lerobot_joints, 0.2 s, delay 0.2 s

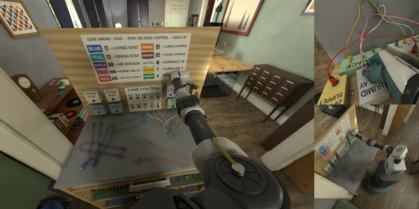R joints 65 37 26 9 -76 -127, 516 -699 1053, 21 -78 -58, 10 61 -79, 0, tips 19 41 123, 16 64 125, 6 45 62, -10 43 56, -22 42 51. Torso joints 440. Base. Head -38 39. Camera 58 -57 1554, 61 -47 -63, -61 -79 0
{"j1.pos": 65.2, "j2.pos": 37.1, "j3.pos": 25.8, "j4.pos": 9.1, "j5.pos": -75.6, "j6.pos": -127.3, "grip.pos": 0, "thumb_x.pos": 18.5, "thumb_y.pos": 41.2, "thumb_z.pos": 122.6, "index_x.pos": 16.2, "index_y.pos": 64.4, "index_z.pos": 125.4, "middle_x.pos": 6.3, "middle_y.pos": 45.2, "middle_z.pos": 62.5, "ring_x.pos": -10.1, "ring_y.pos": 43.1, "ring_z.pos": 55.7, "little_x.pos": -21.9, "little_y.pos": 41.7, "little_z.pos": 50.8, "t1.pos": 440.3, "forward.pos": 0.0, "left.pos": 0.0, "turn_left.pos": 0.0, "pan.pos": -37.6, "tilt.pos": 39.1}

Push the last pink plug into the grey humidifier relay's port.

{"j1.pos": 60.3, "j2.pos": 38.0, "j3.pos": 34.8, "j4.pos": 11.7, "j5.pos": -80.3, "j6.pos": -124.2, "grip.pos": 17, "thumb_x.pos": 16.0, "thumb_y.pos": 25.7, "thumb_z.pos": 124.1, "index_x.pos": 15.0, "index_y.pos": 72.1, "index_z.pos": 125.4, "middle_x.pos": 6.3, "middle_y.pos": 43.7, "middle_z.pos": 68.5, "ring_x.pos": -10.2, "ring_y.pos": 41.6, "ring_z.pos": 59.7, "little_x.pos": -21.9, "little_y.pos": 40.2, "little_z.pos": 54.3, "t1.pos": 440.3, "forward.pos": 0.1, "left.pos": 0.0, "turn_left.pos": 0.0, "pan.pos": -37.7, "tilt.pos": 39.1}
